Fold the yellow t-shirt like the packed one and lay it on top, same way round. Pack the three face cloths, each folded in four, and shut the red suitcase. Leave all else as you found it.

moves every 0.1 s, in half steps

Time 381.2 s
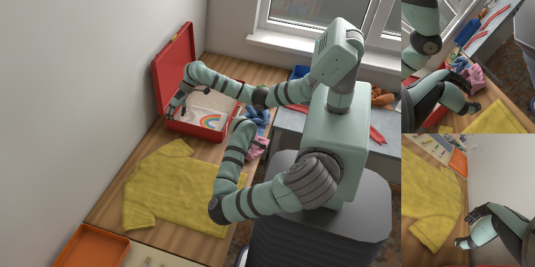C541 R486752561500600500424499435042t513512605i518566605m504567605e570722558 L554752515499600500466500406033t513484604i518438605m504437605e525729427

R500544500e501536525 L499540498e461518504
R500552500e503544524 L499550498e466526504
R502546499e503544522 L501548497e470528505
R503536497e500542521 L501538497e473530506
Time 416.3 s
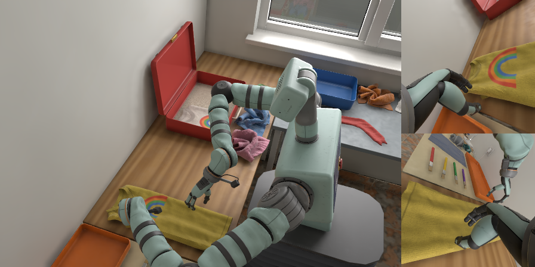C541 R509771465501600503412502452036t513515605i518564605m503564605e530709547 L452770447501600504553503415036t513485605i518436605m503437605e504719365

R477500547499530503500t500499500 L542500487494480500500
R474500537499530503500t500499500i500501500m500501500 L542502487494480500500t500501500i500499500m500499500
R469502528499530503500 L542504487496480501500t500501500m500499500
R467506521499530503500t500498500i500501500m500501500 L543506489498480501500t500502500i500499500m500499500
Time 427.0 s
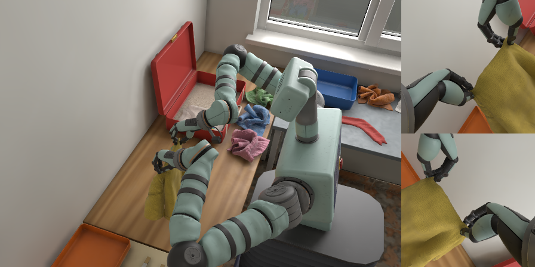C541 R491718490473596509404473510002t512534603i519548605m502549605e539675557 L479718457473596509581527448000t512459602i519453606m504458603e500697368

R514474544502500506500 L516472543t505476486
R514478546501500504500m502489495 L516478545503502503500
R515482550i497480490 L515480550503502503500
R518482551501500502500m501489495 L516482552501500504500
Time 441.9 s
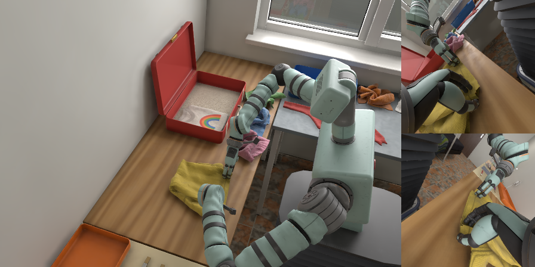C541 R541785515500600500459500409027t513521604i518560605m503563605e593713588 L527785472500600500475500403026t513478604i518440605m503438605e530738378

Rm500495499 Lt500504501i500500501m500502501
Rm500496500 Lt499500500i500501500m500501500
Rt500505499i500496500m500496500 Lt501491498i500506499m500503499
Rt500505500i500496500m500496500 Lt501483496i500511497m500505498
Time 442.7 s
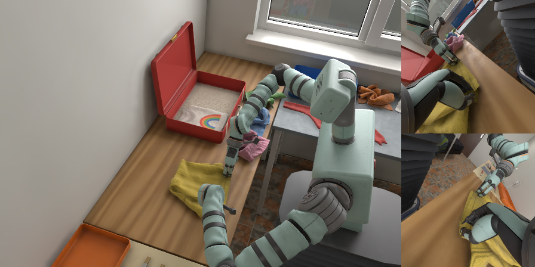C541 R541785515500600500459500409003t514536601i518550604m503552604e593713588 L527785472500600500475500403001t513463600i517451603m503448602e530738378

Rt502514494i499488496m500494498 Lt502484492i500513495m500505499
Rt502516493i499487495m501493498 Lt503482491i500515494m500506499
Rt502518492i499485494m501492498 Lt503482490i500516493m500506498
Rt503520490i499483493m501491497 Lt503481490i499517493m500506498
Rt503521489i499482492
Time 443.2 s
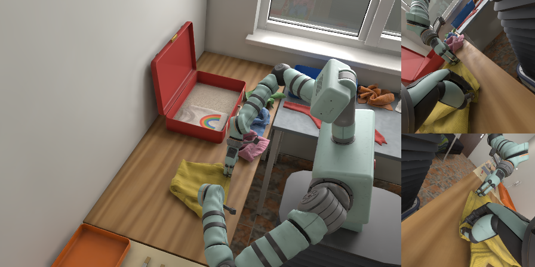C541 R541785515500600500459500409001t514536602i518550604m504550604e593713588 L527785472500600500475500403000t513461601i516450604m503451603e530738378

Ri499481492m500490496 Li500518493
Rt503522488 Lt505480490m501506498
Li503519492
Ri502480491 Lt506479489
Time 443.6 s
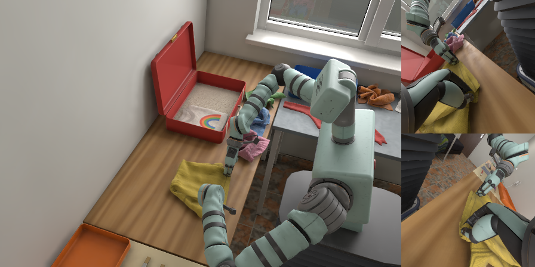C541 R541785515500600500459500409001t512536602i514550605m504549604e593713588 L527785472500600500475500403000t512461601i515450604m504451603e530738378

Rt504523488 Li501520491m500507497
Rm500491496 Lt504480489i495515493m500508497
Li494513494
Rm500490495
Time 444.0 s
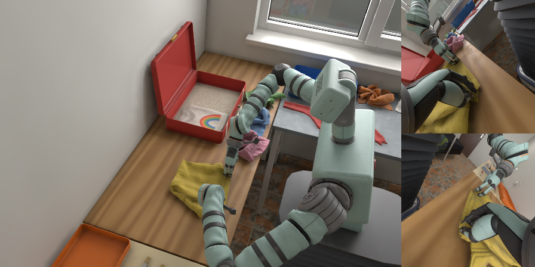C541 R541785515500600500459500409001t515536602i520549605m503549605e593713588 L527785472500600500475500403000t512459601i523457603m503451604e530738378

Lm501509496
Lt504480488m501510496
R502494499 L502496499
R500484500500502500500 L500486500500498500500
R498472501500506500500 L496472501500496500500t504479488
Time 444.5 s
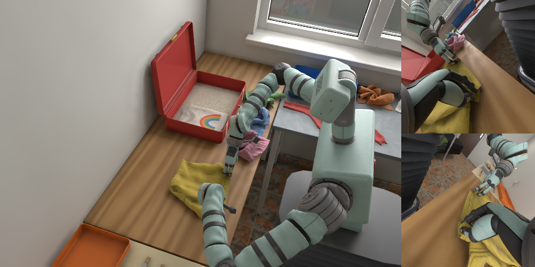C541 R540783515500600500458500409000t515536602i520549605m503549605e593712588 L527783472500600500476500403000t512459601i523457603m504451604e530737378

R494460502500510500500 L490458503500492500500
R490452501500510500500 L487450506500490500500i493512494
R488450502500510500500 L483450507500488500500
R487450504500512500500 L481452508500488500500i493513494
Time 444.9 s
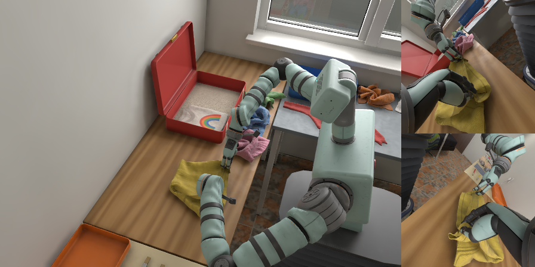C541 R538773516500600500450500413000t515536602i520549605m503549605e593707589 L523773473500600500484500401000t511459601i522456604m504451604e527732378

R483452505500514500500 L480452508500486500500i495514493
R480456504500516500500 L476454510501484502500
R477458507500518500500 L474456510501482502500i496515492
R473458508500520500500 L472458511500480500500i499517491m500511495
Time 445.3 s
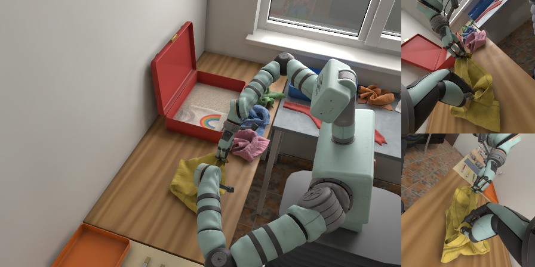C541 R533763517500600500440500420000t515536602i520549605m503549605e593701589 L517763476500600500497500400000t509459601i516456604m504450605e524726380

R469458509500520500500t502523487 L471460513500480500500
R464460511501518502500 L467462514500482500500
R462464512501518502500 L464462513500480500500t507478487e489488520
R462466512500518500500 L464464513500480500500
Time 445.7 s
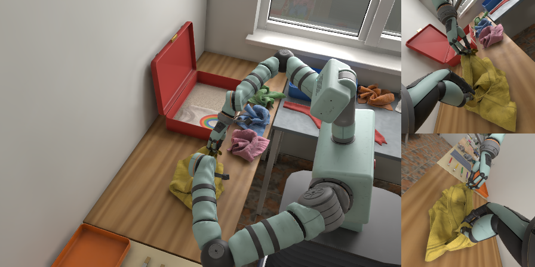C541 R524755520500600500429500430000t514536602i520549605m503549605e591696587 L509755479501600500512500401000t509459601i517456604m503450605e521721383

R467472510500516500500 L470472511501486502500
R479482506502512499500 L480482508501490502500
R490488503 L491490505
hold
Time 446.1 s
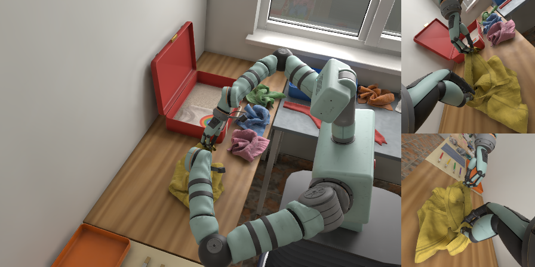C541 R520752521501600500424501435000t514536602i520549605m503549605e589694586 L505752481500600500518500402000t509459601i517456604m503450605e519719386

hold
hold
hold
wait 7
B506500500
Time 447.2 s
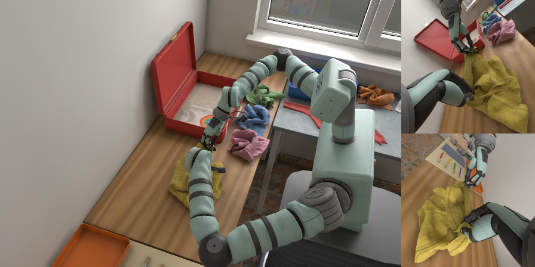C541 R520752521500600500424500435000t514536602i520549605m503549605e589694586 L505752481500600500518500402000t509459601i517456604m503450605e519719386

B518500500
B531500500
B539500500
B538500500
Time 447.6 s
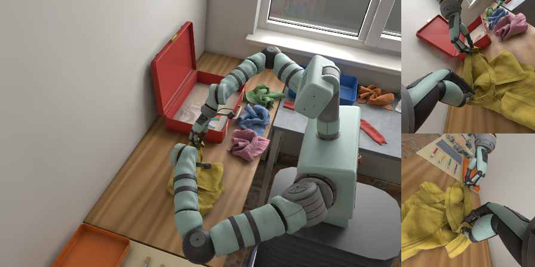C541 R506753526501600500424501435000t514536602i520549605m503549605e578695590 L491753486500600500518500402000t509459601i517456604m503450605e508720390

B530500500
L513488494 B516500500
hold
hold
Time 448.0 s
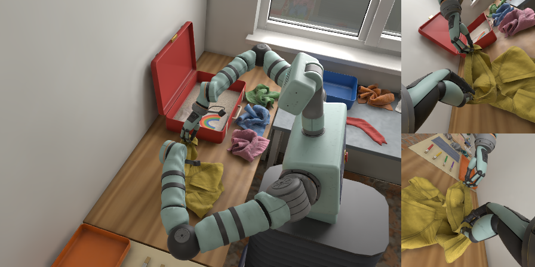C541 R501752528500600500424500435000t514536602i520549605m503549605e571694593 L487752487500600500518500402000t509459601i517456604m503450605e500719392

hold
R494504502
hold
hold
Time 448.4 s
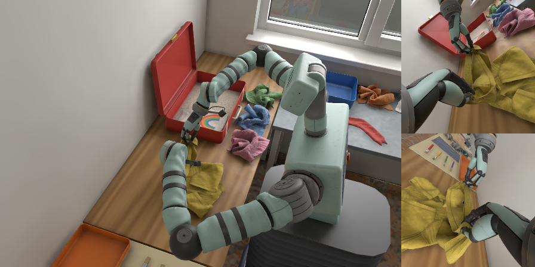C541 R500753528501600500424501435000t514536602i520549605m503549605e570694593 L486753488500600500518500402000t509459601i517456604m503450605e501719393

hold
hold
hold
hold
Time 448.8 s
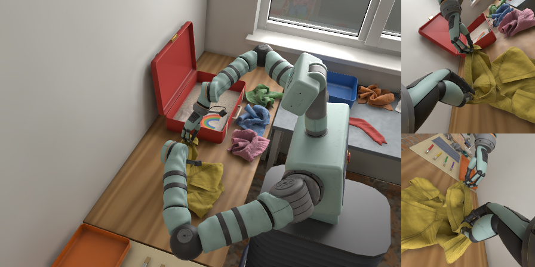C541 R501752528500600500424500435000t514536602i520549605m503549605e570694593 L487752487500600500518500402000t509459601i517456604m503450605e501719393

hold
hold
R492488502501506502500 L492488502501494502500
R481480506501512504500 L481480506501488504500
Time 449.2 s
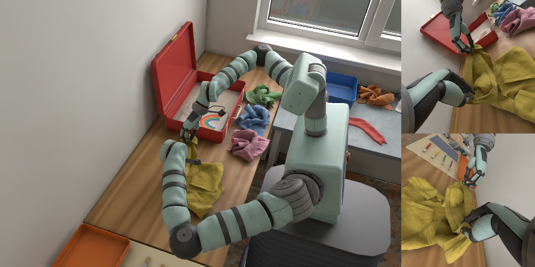C541 R499751528500600500422500437000t514536602i520549605m503549605e570694593 L485751488499600500521501402000t509459601i517456604m503450605e500719393

R470474511502516506500 L471474509504484505500
R462472514500520508500 L462472514504478507500
R459476515501524510500 L457476515502476508500
R459482515503524510500m501489495 L458484513502476508500
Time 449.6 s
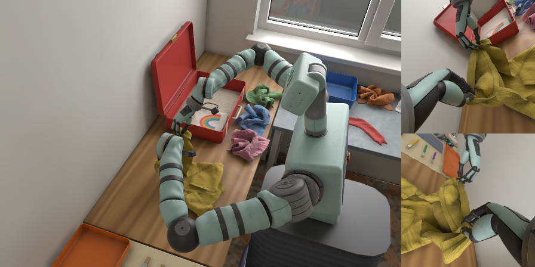C541 R490746531494600502413496450000t513536602i520549605m503549605e568692591 L476746491495600502536504407000t509459601i517456604m503450605e499716396

R460492514503522510500 L460492512505478509500
R462500514501520510500 L460500512507480508500
R461508516501518510500 L460508514507482508500
R461518516502516512500t504522488 L460518514505484511500
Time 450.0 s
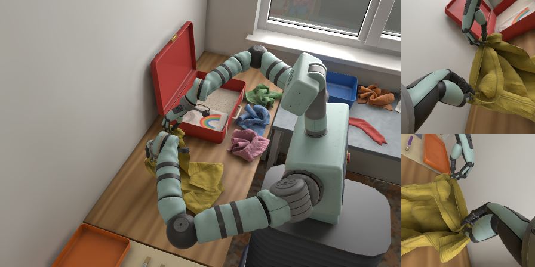C541 R481748535487599504408490463000t511539601i520546604m503550606e565694589 L466748494488599505549510413000t509459601i517456604m503450605e498718400

R460526514502516512500 L460526512505484511500
R461530516502516512500 L462530512505484511500
R462532514502516512500 L462532512505484511500
R464534513501516510500i497483492 L464534511507484510500
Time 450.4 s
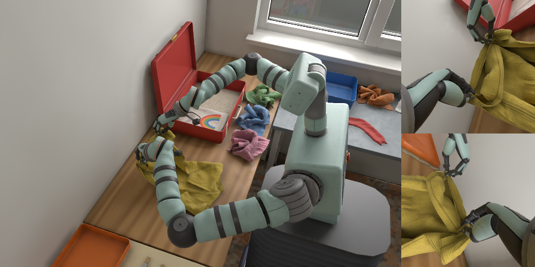C541 R471755538480598506405482475000t511539601i520546604m503550606e561700586 L457755498480598508558518420000t509459601i517456604m503450605e498723404

R467534514501514510500 L466536511507486508500
R469534514502512512500 L467536510505486509500
R471536513503512510500m501488494 L469536509505488509500
R471536513502510508500e483532478 L469534509505490509500
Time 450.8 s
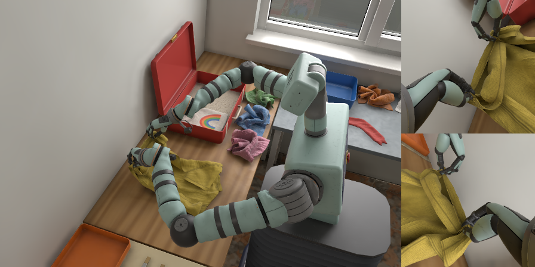C541 R463763541474596509404476483000t510539601i517546604m504550606e557709583 L449763501474596510563524427000t509459601i517456604m503450605e500730409

R470536511500508508500e485532479 L471536509504492507500
R472538511500508508500 L471538509504492507500
R474540512500508508500 L471540507504492507500
R474540512500508508500 L473540506506492506500
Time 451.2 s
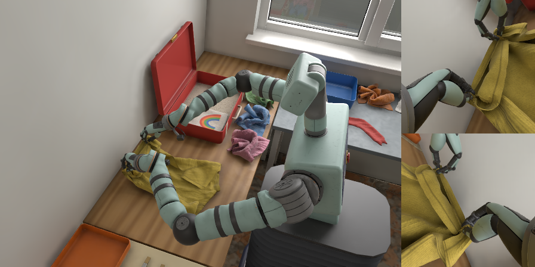C541 R456772543469595510405471488000t510539601i517546604m504550606e554716579 L442772503469595511566530431000t509459601i517456604m503450605e502735414

R476542510500508508500 L475542508506492506500
R478542511502508508500 L477542507504492505500
R484534509502506506500 L482534503502494506500
R492524507502504506500 L488524502502496506500
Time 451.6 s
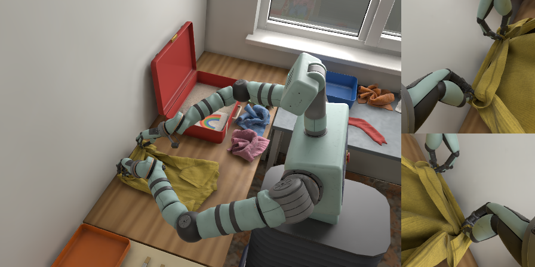C541 R451780545466593512406466492000t510539601i517546604m504550606e552724573 L437780505466593512568534435000t509459601i517456604m503450605e504740419

R497512503 L496512499
hold
L501498496500498500500
hold
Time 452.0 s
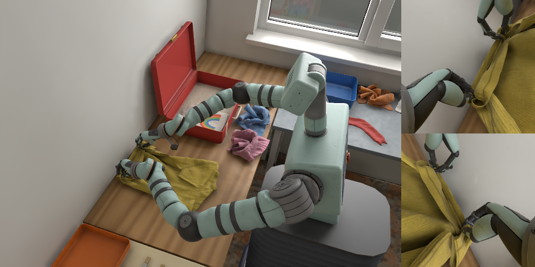C541 R451781545465593513406465493000t510539601i517546604m504550606e552726572 L436781505465593512569535436000t509459601i517456604m503450605e504741420

hold
L503498497
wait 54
Rt506518491i500485493m499489495 L502498499t507484491i499513494m501510496
R504496499t505512495i500489495m499491496 L504496499t505497499i500504498m500505498
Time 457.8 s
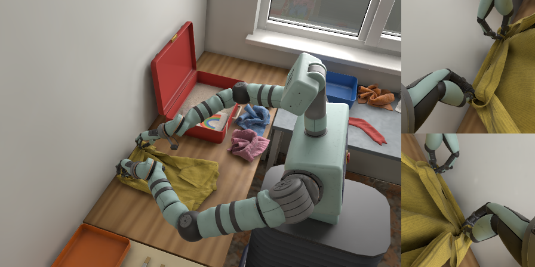C541 R451781545465593513406465493000t509539601i515546604m503550606e552726572 L437781505465593512569535436000t510459601i521458604m504450606e505741420

Rt504499501i501498499m500497498 L504494499t504510503i499495501m500501500
R504494499t504489503i502505500m501502499 L504494499t503515503i498489502m500498500
R506492498t504489503i501505501m501501499 L506494498t504513503i498492501m500500499
R506488498t504485503i501510501m500506500 L508488498t503514502i498490501m500495500
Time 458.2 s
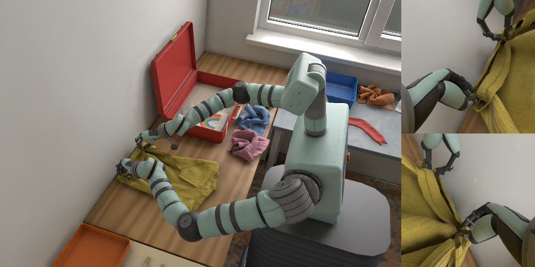C541 R451781545465593513406465493008t512530604i517550605m504551605e552726572 L437781505465593512569535436011t513472604i518449605m504449605e505741420

R508482498498500499500t501492501i501505501m500503500 L508482498499500498500t500504500i499497500m500498499
R513472496497500497500t500492500i500507500m500506500 L511472495t500506500i500494500m500493500
R518462497499500496500t499499500i500501500m500502500 L516464491499500496500t499500500i501500500m500498500
R522458495t499495500i500505500m500506500e503470516 L520460490t500505500i500494500m500493500
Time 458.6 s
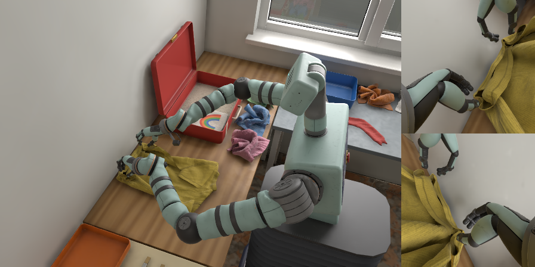C541 R454774544467593512406467494022t513522605i518557605m504556605e553723575 L440775504467594512569533436021t513478605i518444605m504444605e504740418

R527460494499500496500t500498500i500502500m500503500 L524460489499500496500t500502500i500498500m500498500
R539468490497504490500t500496500i500504500m500505500 L535466483498498492500t500505500i500496500m500495500
R551472489495506489500t500499500i500502500m500501500 L547470477496496489500t500502500i500499500m500499500e496488474
R569472485492508488500t500497500i500503500m500503500 L564472470496496487500t500503500i500497500m500497500e498492465
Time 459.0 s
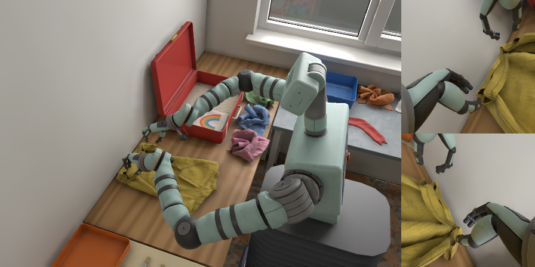C541 R463768542472596510404473498029t513519605i518560605m504560605e556717581 L448768500472596509573527437029t513481605i518440605m503440605e503737412

R586474480493508485500 L579474463498496486500i500498500e504498459
R597478476493508485500t500497500i500502500 L590478460497496484500t500502500i500498500
R601480475494508487500i500502500m500502500 L594480459495496485500m500499500
R597486476494508487500t500498500e526484523 L593486461493496485500i500499500m500499500
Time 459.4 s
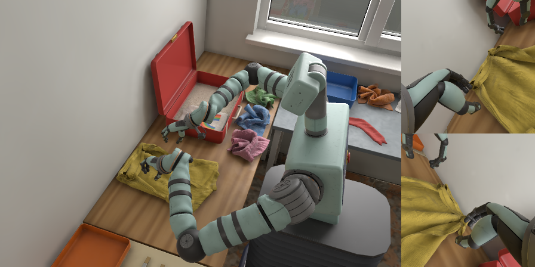C541 R485764537482598506402482505034t512516605i518563605m504563605e564713588 L468764491482598506577518439032t513483605i518438605m503438605e505738402

R592492478493508485500t500498500i500502500m500502500e520484519 L589492464496496487500t500501500
R585500478494506487500e517492514 L584500468496496487500
R581506477496506489500e513498509 L582506468496496487500
R580512480496506489500e512504507 L583512470496496489500
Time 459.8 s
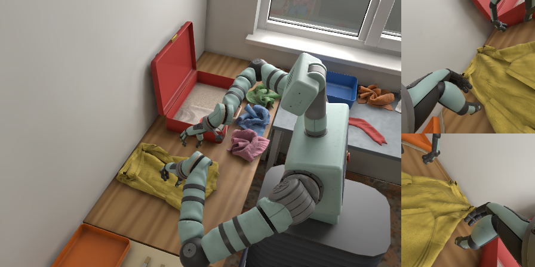C541 R503764532491600503401490510037t512515605i518564605m503564605e569711592 L487765484491600504580510441034t513484605i518437605m503437605e507739396

R580520480496506489500t500499500i500501500m500501500e512510507 L581518471496496489500
R577528478495506489500e509516503 L582526473495496489500
R573530480495506491500t500499500m500501500 L578530474495496491500
R560526484498506492500 L564528478498496492500
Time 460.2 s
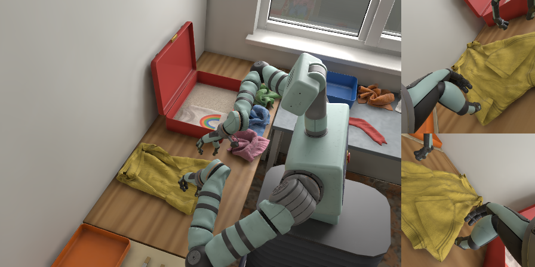C541 R520771528497600500401497515039t512514605i518565605m503565605e571714593 L504771478497600501582503443034t513484605i518437605m503437605e511744392

R542520487498504492500 L547522483498498492500
R523510493 L524510490
hold
hold
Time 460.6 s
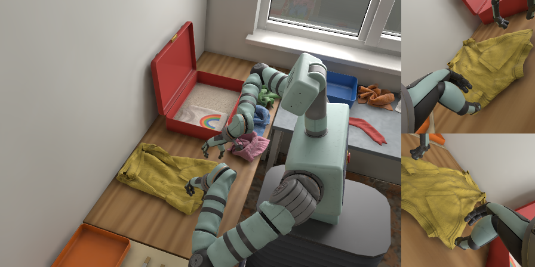C541 R524773527500600500401500516039t512514605i518565605m503565605e572716593 L508773476500600500582500443034t513484605i518437605m503437605e513746391

hold
hold
hold
R502498499 L502498501500506500500
R499500498500502500500t500501500 L503500503500514500500t500499500
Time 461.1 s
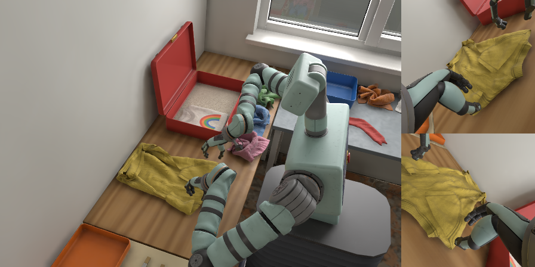C541 R524773527500600500401500516039t512514605i518565605m503565605e572716593 L508773476500600500580500441034t513484605i518437605m503437605e513746391

R498504499i500499500m500499500 L504504505500522500500i500501500m500501500
R498506499500502500500t500502500i500498500m500498500 L502508508500528500500t500498500i500502500m500502500
R499510498t501504500i500497500m500499500 L504514507500530500500t500495499i500503500m500501500
R499516498501502502500t500502500m500498500 L504518505500530500500t500498500i500502500m500502500
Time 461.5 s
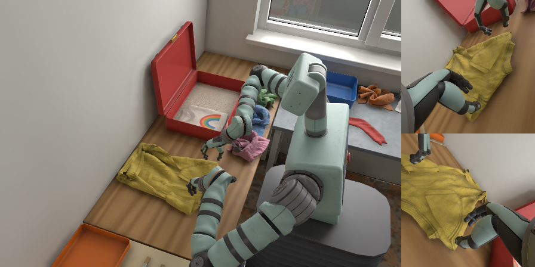C541 R523776527500600500402500518035t513516605i518563605m503564605e571718592 L509776478500600499566500425029t513481604i518440605m503439605e514745388

R499520498t500503500i500498500 L503522503502532499500t500497500i500502500m500501500
R500520500500502500500t501508498i499495499m500497499 L503524503502530499500t500501500i500501500m500502500
R502524499t500501500i500499500m500499500 L503528503501526502500m500501500
R502526499500502500500t500498500m500499500 L503530503500522500500t500501500
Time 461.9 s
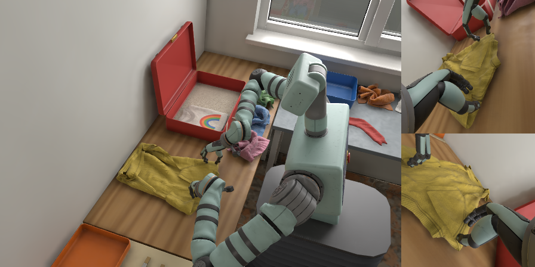C541 R523782527500600500402500519028t513520604i518560605m504562605e572722591 L509783479500600500548500412028t513481604i518441605m504440605e515745385

R502524499 L502528501500516500500
R502520499i500501500 L502522499500508500500
R502510499t500499500 L502512499
R502502499
